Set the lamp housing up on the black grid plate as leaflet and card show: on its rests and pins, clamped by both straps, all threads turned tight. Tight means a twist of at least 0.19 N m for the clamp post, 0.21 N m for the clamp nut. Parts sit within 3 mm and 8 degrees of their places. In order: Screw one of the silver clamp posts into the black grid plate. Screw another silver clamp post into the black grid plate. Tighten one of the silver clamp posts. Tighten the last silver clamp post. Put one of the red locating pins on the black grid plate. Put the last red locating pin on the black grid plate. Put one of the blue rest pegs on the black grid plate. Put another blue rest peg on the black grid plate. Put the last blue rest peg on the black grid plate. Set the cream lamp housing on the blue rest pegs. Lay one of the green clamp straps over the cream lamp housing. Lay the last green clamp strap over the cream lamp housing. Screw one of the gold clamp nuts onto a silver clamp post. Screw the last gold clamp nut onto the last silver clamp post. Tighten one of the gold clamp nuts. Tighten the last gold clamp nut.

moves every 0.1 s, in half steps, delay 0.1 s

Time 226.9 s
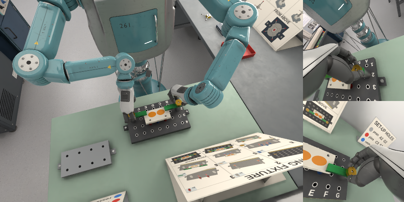C559 R475654324501600499490500401019t508529623i525560625m506566626e405595336 L524654337500600500570500429018t524470624i524435625m505438625e571588376

R493498499t500499500i500501500m500501500 Lt500501500m500499500
Rt500499500i499502500m500502500 Lt499502500i500499500m500498500
Rt501499500i499502500m501503500 Lt499502500i500498500m500498500
Rt501496500i500504500m500505500 L500498500t498504500i500496500m500495500
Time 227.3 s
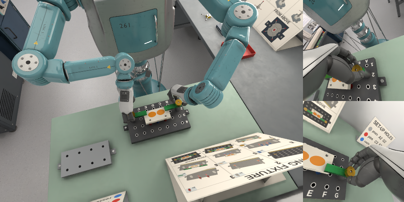C559 R474654323501600500489500401024t507527623i525564625m506569626e405594336 L524654337500600500570500428023t525472624i524433626m505435625e571588376

R499482499t504492500i500509499m500506499 L501480501t494508500i500493499m501491500
R497458497499498501500t506494501i499510500m500503500 L503456500499498499500t492507501i500495500
R488450495496488502500i499506500 L516450503492492500500t493504501
R477462493494476500500t504499500 L530460505483484501500
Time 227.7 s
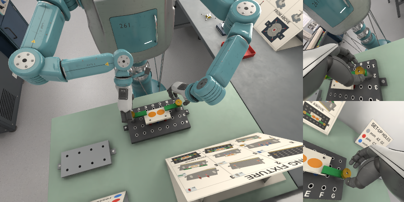C559 R472647323500600498492498400038t513520624i524574625m506573626e403591336 L526647337500600497572498430038t518479624i524427625m506427625e575584378

R467476486492470500500t502500500 L544476507479478503500t498500500e571474553
R461486484489466501500 L550484507476474503500
R458490481489462501500e419476524 L551490508473474503500t499500500
R459492482489462501500e417476530 L551490508472474502500
